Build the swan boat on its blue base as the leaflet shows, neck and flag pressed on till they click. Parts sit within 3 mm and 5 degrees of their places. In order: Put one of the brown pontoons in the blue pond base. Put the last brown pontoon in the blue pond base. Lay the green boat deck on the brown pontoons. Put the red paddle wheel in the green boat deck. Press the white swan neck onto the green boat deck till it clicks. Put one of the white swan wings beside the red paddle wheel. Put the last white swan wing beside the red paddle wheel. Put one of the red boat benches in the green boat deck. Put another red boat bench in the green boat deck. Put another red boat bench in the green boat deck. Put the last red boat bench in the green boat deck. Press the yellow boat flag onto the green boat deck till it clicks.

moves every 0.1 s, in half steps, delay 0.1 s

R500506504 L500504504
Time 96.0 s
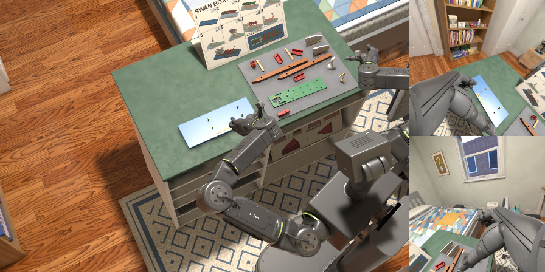C563 R633868522464563569588499547081t513490603i518589604m503589605r489590602l476588586e694825456 L526880465517564575592464511081t513510603i518411604m503411605r489410602l476412586e497842380

R500500504 L500500504
R500492504e503480482 L500490504e493484475
R500478504e503468482 L500478504e493470475
R500464504e502452484 L499462504e492454477
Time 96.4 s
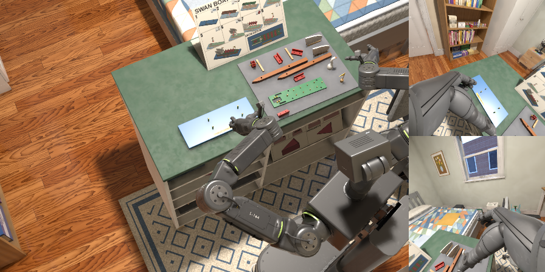C563 R633867522464563569588499547081t513490603i518589604m503589605r489590602l476588586e694825456 L526879465517564575592463511081t513510603i518411604m503411605r489410602l476412586e498841380

R500450504e503442482 L499450504e495444476
R500438504e503436477 L500438504e495436476
R499436504e503434477 L500436504e495436476
R499442504e502436479 L500440504e495438476
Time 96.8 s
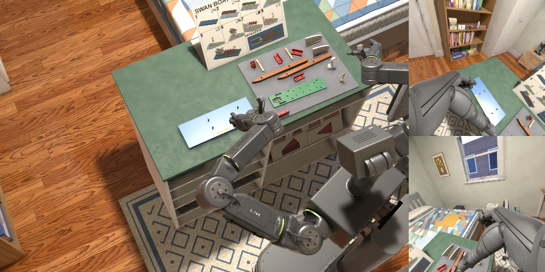C563 R633858522464563569588499547081t513490603i518589604m503589605r489590602l476588586e694818456 L526870465517564575592464511081t513510603i518411604m503411605r489410602l476412586e498834379

R498446506e503438482 L500446504e493440475
R500448506e503438482 L500448506e493440475
R500448506e503438482 L500448506e493440475
R500450504e503438482 L500450506e493440475
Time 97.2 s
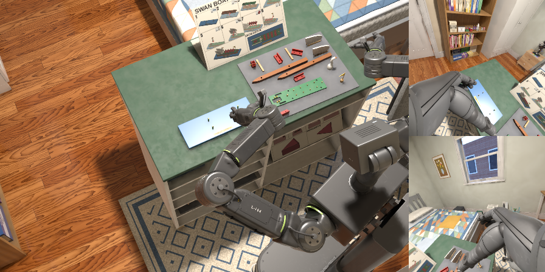C563 R633848522464563569588499547081t513490603i518589604m503589605r489590602l476588586e694808456 L526861465517564575593464511081t513510603i518411604m503411605r489410602l476412586e498824379

R500450504e503438482 L500450504e493442475
R499450504e503438482 L500448504e493442475
R499448504e503438482 L500448504e493442475
R498450506e503438482 L499448504e493442475
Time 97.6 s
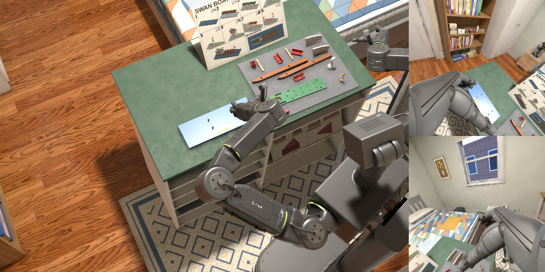C563 R633839522464563569588499547081t513490603i518589604m503589605r489590602l476588586e694799456 L526852465517564575593464511081t513510603i518411604m503411605r489410602l476412586e498815380

R500450506e503438482 L499448504e493442475
R500448506e504438480 L500448504e493440474
R500450504e504438480 L500450506e493442475
R500450504e504438480 L500450506e493442475
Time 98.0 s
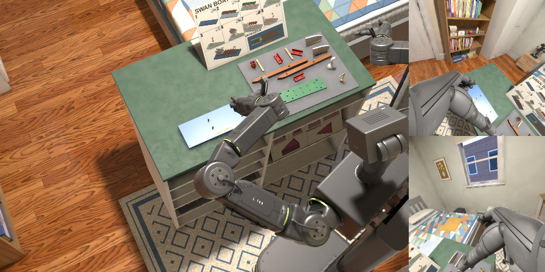C563 R632830522464563569588499547081t513490603i518589604m503589605r489590602l476588586e694790456 L526843465517564575593464511081t513510603i518411604m503411605r489410602l476412586e498806380

R500456504e502438484 L500454506e491444475
R500464506e503442486 L500464504e490448477
R500478506 L500478504
hold
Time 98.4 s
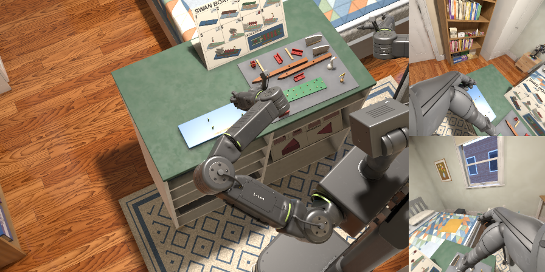C563 R633823522464563569588499547081t513490603i518589604m503589605r489590602l476588586e694782456 L526835465517564575592463511081t513510603i518411604m503411605r489410602l476412586e498798380

hold
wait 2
R499502504 L502504505
L508508507500502496500
L519518512500506489500
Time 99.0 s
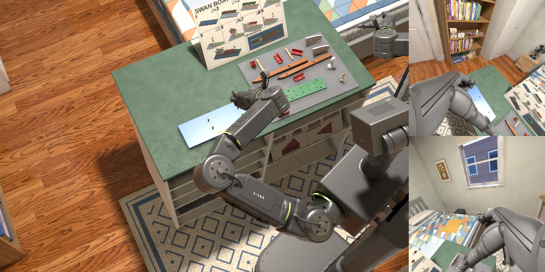C563 R633822522464563569588499547081t513490603i518589604m503589605r489590602l476588586e694780456 L526834465517564575592463511081t513510603i518411604m503411605r489410602l476412586e498796380

L530526516501510481500e483528484
L541534521502514475500e478544489
L553540524503516467500e475560492
L564544524504518458500e475572492
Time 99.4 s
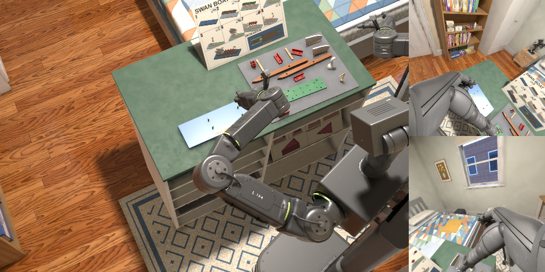C563 R633822522464563569588499547081t513490603i518589604m503589605r489590602l476588586e694779457 L531838467525562574590456506081t513510603i518411604m503410605r489410602l476412586e497800381

L575546524505520450500e477582493
L582544522508520443500e478600491
L584540521510518437500e482612491
L583534518513516430500e486626481
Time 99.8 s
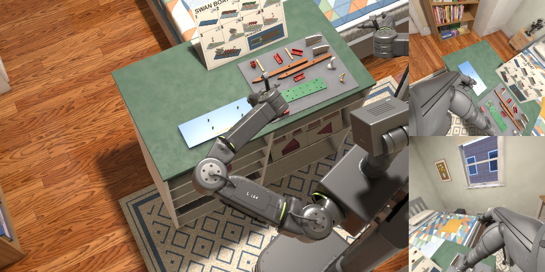C563 R632822522464563569588499547081t513490603i518589604m503589605r489590602l476588586e694779457 L543844470548551572576435496081t513510603i518411604m503410605r489410602l476412586e494813385

L579526517514514424500e493636475
L569518515516510418500e501646466
L555508514517504414500e511652457
L534502512520498409500e521658442
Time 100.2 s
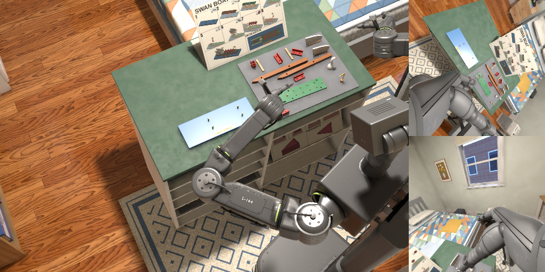C563 R632822522464563569588499547081t513490603i518589604m503589605r489590602l476588586e694779457 L557848472568522570543411486081t513510603i518411604m503410605r489410602l476412586e494835385

L511500509520490407500e536660428
L484504507521482405500e548660414
L456510502520472407500e561652402
L429524495520464409500e574644387
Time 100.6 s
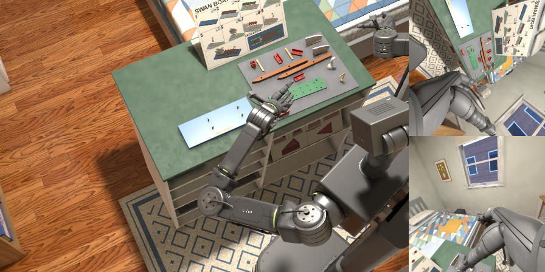C563 R632822522464563569588499547081t513490603i518589604m503589605r489590602l476588586e694779457 L561846473566479572495403476081t513510603i518411604m503410605r489410602l476412586e500861379

L405540485518456412500e587632376
L384562472514448417500e599618363
L369584456510440422500e609600354
L359604437507434429500e615580348
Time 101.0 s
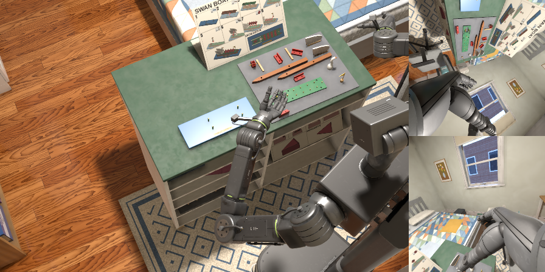C563 R632822522464563569588499547081t513490603i518589604m503589605r489590602l476588586e694779457 L547849471530446579457419461081t513510603i518411604m503410605r489410602l476412586e514883363

L358622414502430436500e619560343
L360636392499428444500e622538342
L370644372493428452500e624516343
L382644353490428459500
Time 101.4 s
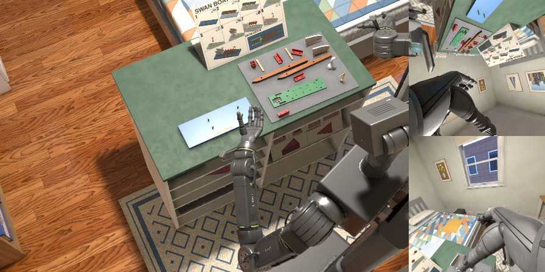C563 R633822522464563569588499547081t513490603i518589604m503589605r489590602l476588586e693780457 L523867458479442579448438441081t513510603i518411604m503410605r489410602l476412586e532895342

L398638340485430468500
R500504506 L414630329482432475500
L430616325481436482500
L445600327480442485500
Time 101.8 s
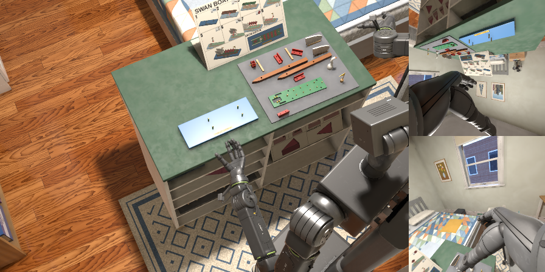C563 R633822522464563569588499547081t513490603i518589604m503589605r489590602l476588586e693779457 L504889432440455567461443427081t513510603i518411604m503410605r489410602l476412586e552894322

L458584332480448490500
L467568342479454494500e562432404
L475552358479460498500e552432415
L481538376481466499500e544436429
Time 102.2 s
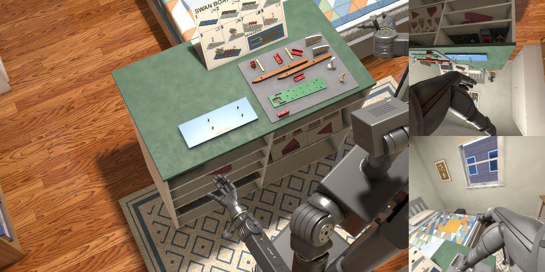C563 R633822522464563569588499547081t513490603i518589604m503589605r489590602l476588586e693779457 L495905403420467551479437425081t513510603i518411604m503410605r489410602l476412586e565887308

L487528398485472500500e528438436
L491520421487478501500e514444443
L495512444491484501500e504452452
L496506468493488501500e496460462
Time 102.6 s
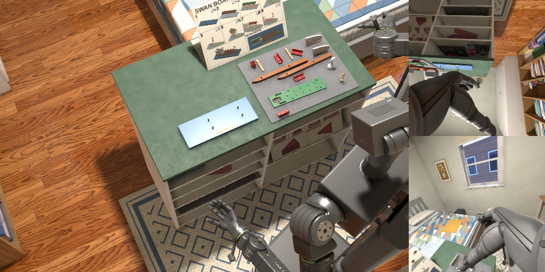C563 R633822522464563569588499547081t513490603i518589604m503589605r489590602l476588586e693779457 L493911384413471540491430429081t513510603i518411604m503410605r489410602l476412586e573880301

Le489468468
hold
hold
hold
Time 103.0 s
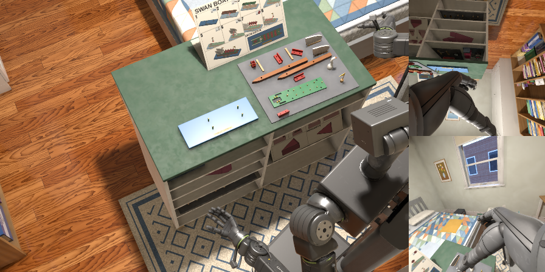C563 R633822522464563569588499547081t513490603i518589604m503589605r489590602l476588586e693779457 L492912379411472537494428431081t513510603i518411604m503410605r489410602l476412586e575879299

hold
R496508505497500503500
R488526504490500515500e509500484
R473554502475500535500e513512494
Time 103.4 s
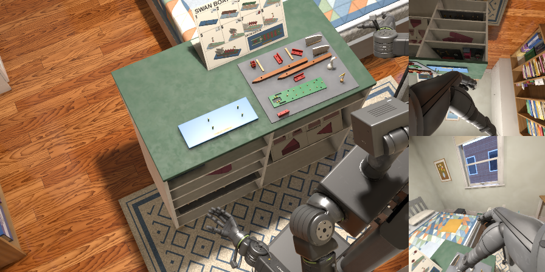C563 R632822522463563568588500547081t513490603i518589604m503589605r489590602l476588586e693779457 L492912379411472536494428431081t513510603i518411604m503410605r489410602l476412586e576879299

R452588496456504562500e516526509
R424614485435510590500e519542523
R394628468414520616500e519558533
R366624452394536639500e517574544
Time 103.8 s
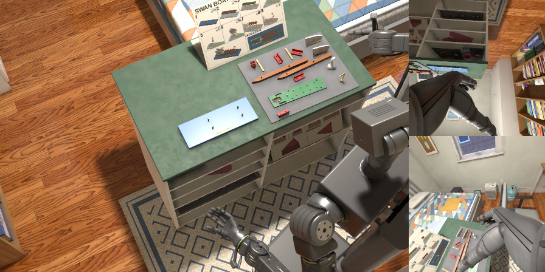C563 R623836520442562554582542539081t513490603i518589604m503590605r490590602l476588586e694784462 L492912379411472537494428430081t513510603i518411604m503410605r489410602l476412586e576879299

R344602443373556654500e511588552
R331570449355576661500e505602558
R333538471335598662500e496610559
R348520508317616655500e486616557
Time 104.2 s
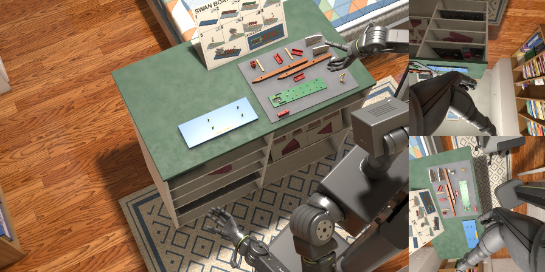C563 R598852510416531544517593468081t513490603i518589604m503590605r490590602l476588586e696800473 L492912379411472537494428431081t513510603i518411604m503410605r489410602l476412586e576879300

R378524550303630640500
R408554584297636623500
R434598599297638601500
R458646593303636582500
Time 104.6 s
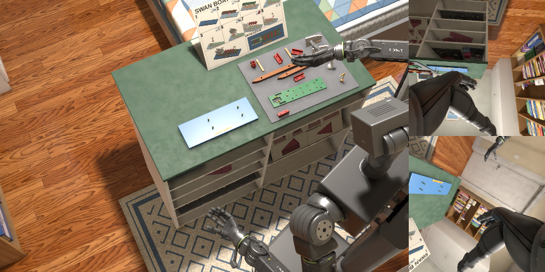C563 R578856517436535568427498432081t513490603i518589604m503590605r490590602l476588586e691823483 L492912379411472536494428431081t513510603i518411604m503410605r489410602l476412586e576879300

R479686569316632560500e444604527
R495708533335622539500e443592518
R505708498358610520500e445578512 Le477472471
R511688472383592507500e451564508
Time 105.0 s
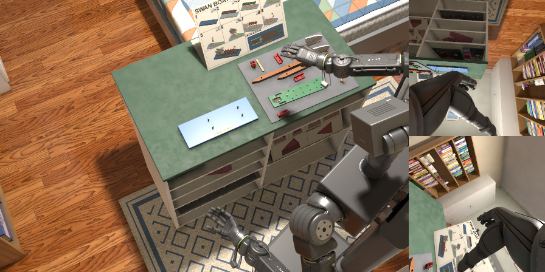C563 R574886526461581544422446531081t513490603i518589604m503590605r490590602l476588586e681843489 L492912379411472537494428431081t513510603i518411604m503410605r489410602l476412586e576879299

R514656460408574497500
R513614462436552493500
R509570473462532493500
hold
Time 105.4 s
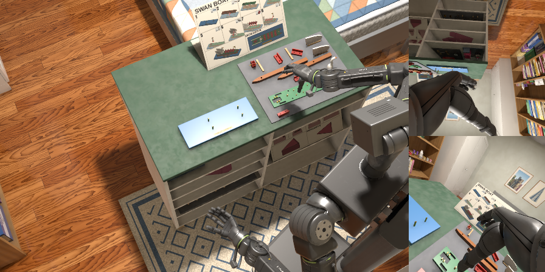C563 R577910519472595511445474580081t513490603i518589604m503590605r490590602l476588586e674853490 L492912379411472536494428431081t513510603i518411604m503410605r489410602l476412586e576879300

hold
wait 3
R500506506
R499508508
R499510508
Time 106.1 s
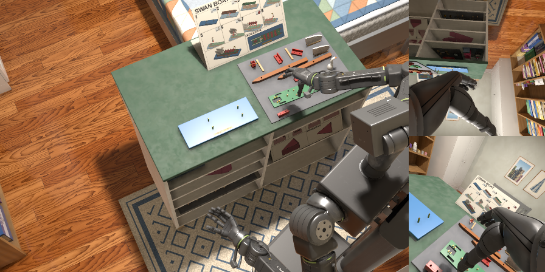C563 R577913518474596508448479583081t513490603i518589604m503590605r490590602l476588586e672855489 L492912379411472536494428431081t513510603i518411604m503410605r489410602l476412586e576879300

hold
hold
hold
hold
B501497504
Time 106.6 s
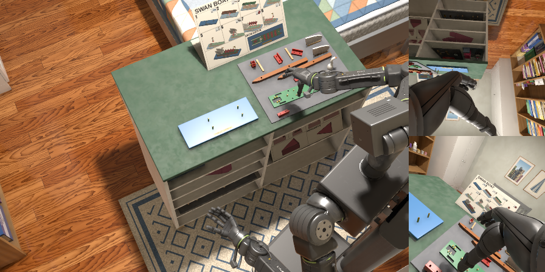C563 R577913518474596508448479583081t513490603i518589604m503590605r490590602l476588586e672855489 L492912379411472536494428431081t513510603i518411604m503410605r489410602l476412586e576879300

B503491513
B507482526
B510473539
L501498513498500499500 B514465551
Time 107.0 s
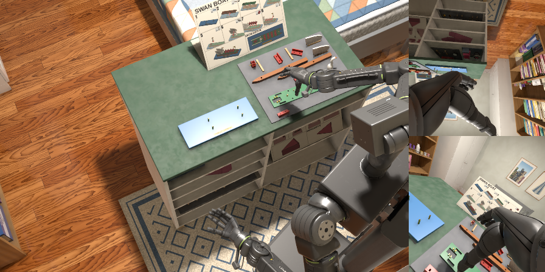C563 R573913519474596508445479581081t513490603i518589604m503590605r490590602l476588586e670855495 L494912377410472533497429430081t513510603i518411604m503410605r489410602l476412586e581879302

L501498512 B516458560
B519452568
B521448574
B523446579
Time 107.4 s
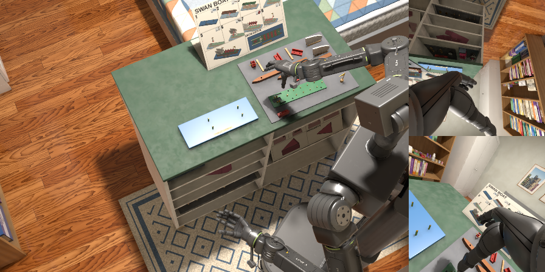C563 R558913528473596503433479571081t513490603i518589604m503590605r490590602l476588586e657855519 L503912374406472518508428431081t513510603i518411604m503410605r489410602l476412586e601879314

B526444580
B525444581
L501506482 B522447579
L505508485 B520450574
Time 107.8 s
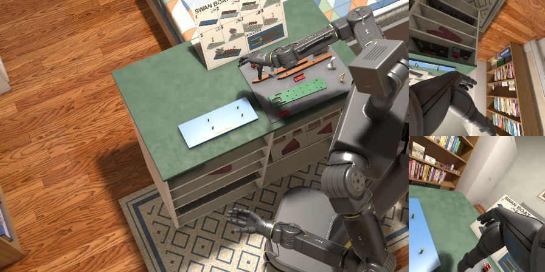C563 R533914537473596496418479554081t513490603i518589604m503590605r490590602l476588586e632855548 L514911375404472497523427435081t513510603i518411604m503410605r489410602l476412586e621876330

B518455567
B515460559
L500504500 B512467549
B510474537
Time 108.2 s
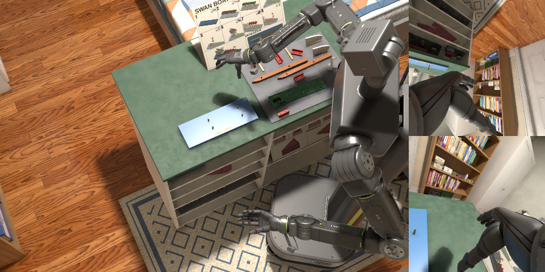C563 R512913536474596491409479537081t513490603i518589604m503590605r490590602l476588586e606854568 L525911373407472478536428441081t513510603i518411604m503410605r489410602l476412586e639875351

B507483524
R501498493 B503491512
hold
hold
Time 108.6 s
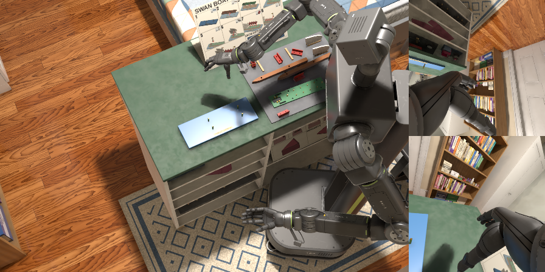C563 R502914535475596489407479529081t513490603i518589604m503590605r490590602l476588586e595855574 L529912374409472470540428444081t513510603i518411604m503410605r489410602l476412586e644875360

hold
hold
hold
hold
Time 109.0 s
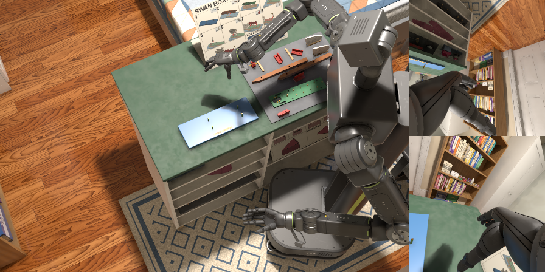C563 R503913534475596489407479529081t513490603i518589604m503590605r490590602l476588586e595854574 L529911373409472470540428444081t513510603i518411604m503410605r489410602l476412586e645875361

hold
hold
R502500499 L503504496 E494502
E474510
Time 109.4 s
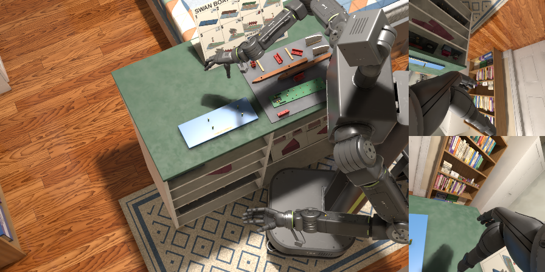C563 R503913535475596489407479529081t513490603i518589604m503590605r490590602l476588586e595854574 L529911373409472470540428444081t513510603i518411604m503410605r489410602l476412586e645875361

L502504499 E443521
R502508499 E416531
E406534
E419529
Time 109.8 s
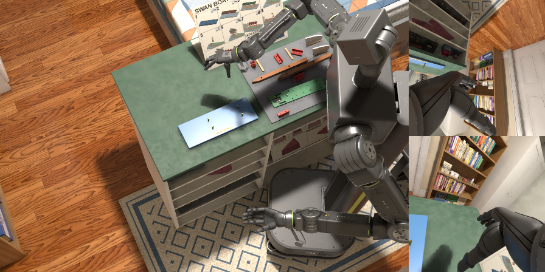C563 R503912535475596489407479529081t513490603i518589604m503590605r490590602l476588586e595854574 L529910373409472470540428444081t513510603i518411604m503410605r489410602l476412586e645875362

hold
hold
hold
hold
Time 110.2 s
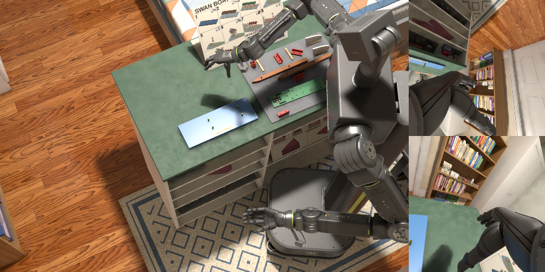C563 R503912535475596489407479529081t513490603i518589604m503590605r490590602l476588586e595854574 L529910373409472470540428444081t513510603i518411604m503410605r489410602l476412586e645875362

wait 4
Rr500497501
Ri501500500m501500500r500480500l501490505
Ri502500500r501451484l504464503
Rm502500500r502450462l506447484
